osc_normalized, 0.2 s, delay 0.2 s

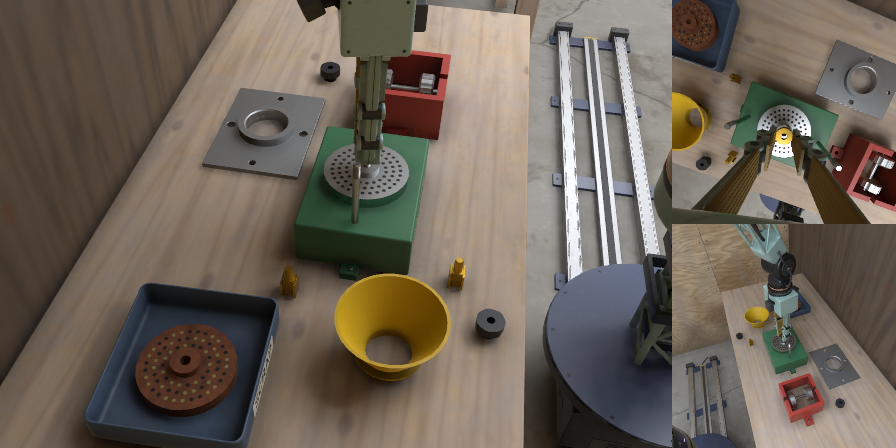R 640 276 962, 0 0 -100, 22 -97 0, 30. Camera 544 1009 1555, 13 -69 -72, -98 -19 1

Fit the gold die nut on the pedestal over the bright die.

[-0.012, -0.004, -0.034, 0.000, 0.000, 0.000, 0.82]
